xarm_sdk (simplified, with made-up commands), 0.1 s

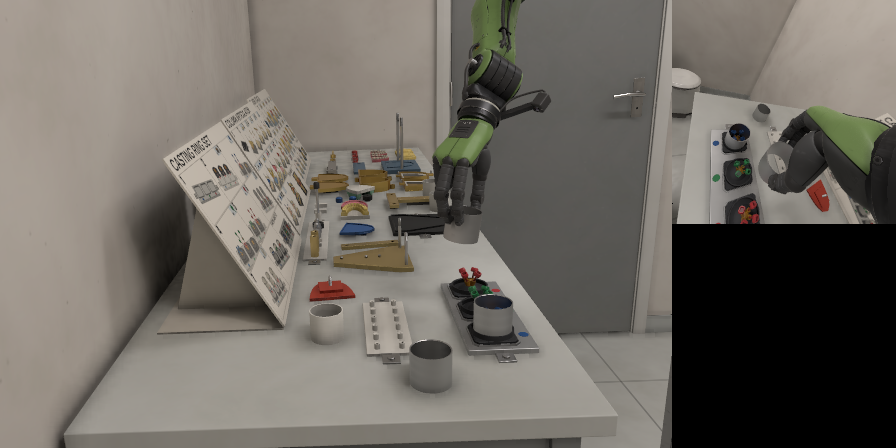R 283 -318 158, 7 2 -100, 98 16 7, 46, tips 15 14 124, 24 76 125, 6 76 125, -10 42 56. Base. Camera 985 229 406, -61 -74 -28, -76 65 -4
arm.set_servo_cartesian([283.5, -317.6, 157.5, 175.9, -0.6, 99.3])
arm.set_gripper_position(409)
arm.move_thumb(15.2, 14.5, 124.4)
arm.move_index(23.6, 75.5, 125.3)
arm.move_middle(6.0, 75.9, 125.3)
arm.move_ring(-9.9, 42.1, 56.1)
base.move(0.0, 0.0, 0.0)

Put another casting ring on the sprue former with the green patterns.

arm.set_servo_cartesian([288.1, -299.3, 147.9, 174.7, -4.1, 83.7])
arm.set_gripper_position(281)
arm.move_thumb(16.0, 23.7, 123.4)
arm.move_index(23.3, 71.0, 124.8)
arm.move_middle(6.0, 72.1, 124.5)
arm.move_ring(-9.9, 41.7, 56.8)
